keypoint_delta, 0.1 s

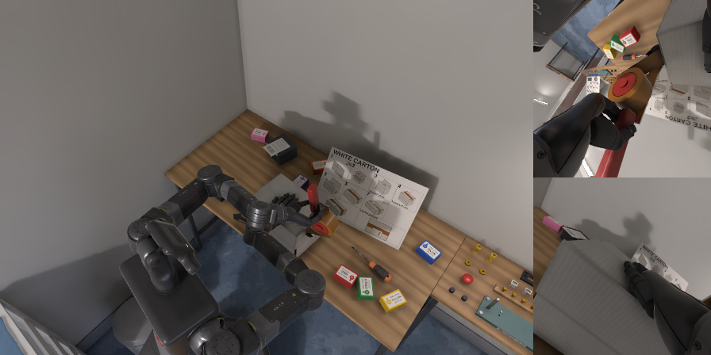R 7 1335 851, 25 91 34, 55 -42 72, 29, tips 51 105 74, 27 144 96, 4 154 101, -18 145 96, -40 123 86. L 130 1097 749, 70 0 71, -55 -63 54, 11, tips 30 -38 122, 18 -68 126, 5 -59 123, -12 -56 121, -27 -60 109. Base. Camera 2273, -3 78 62, 100 3 0

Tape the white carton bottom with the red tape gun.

R502504501500500498495506493t501499502i500498502m499496504r501499502l500501499 L497498509504510496495489505t479480491i502526492m500500500r500501500l500500500 B500500500
